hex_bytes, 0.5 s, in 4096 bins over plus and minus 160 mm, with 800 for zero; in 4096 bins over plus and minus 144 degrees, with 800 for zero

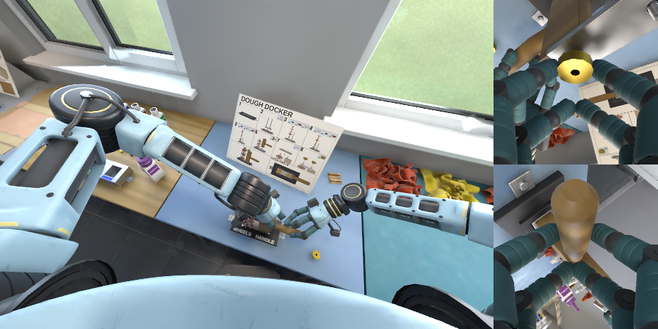R 149 604 156, -79 57 -24, -25 -64 -73, 20, tips 19 -18 131, 19 18 131, -19 4 131, -19 -8 131. L 72 517 184, 31 93 19, -52 0 85, 21, tips 18 18 131, 19 -19 131, -19 -7 127, -19 7 127. Base. Camera 704, 0 83 56, 100 0 0

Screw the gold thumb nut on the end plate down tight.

800800800800800800F3080080080080080080080080080080080080085475F7E4924803AF3F1A800800800800800800800800800800800800800800800
